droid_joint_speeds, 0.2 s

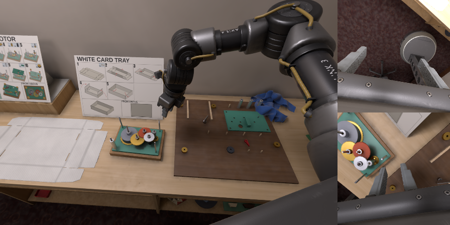R joints 101 25 -108 104 -66 -2 -51, 550 -147 163, 17 13 -98, 62 -78 0, 29. L joints 4 123 4 139 -68 27 145, 295 458 312, 0 0 -100, 0 -100 0, 110. Torso joints 757. Base. Head -17 48. Camera 126 -23 651, 64 -19 -75, -29 -96 0

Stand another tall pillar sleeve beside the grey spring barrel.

[0.03, 0.55, -0.12, -0.02, 0.04, 0.06, -0.47, 0.73, 0.00, 0.00, 0.00, 0.00, 0.00, 0.00, -0.01, 0.00, 0.000, 0.000, 0.000, 0.00, 0.00, 0.00]
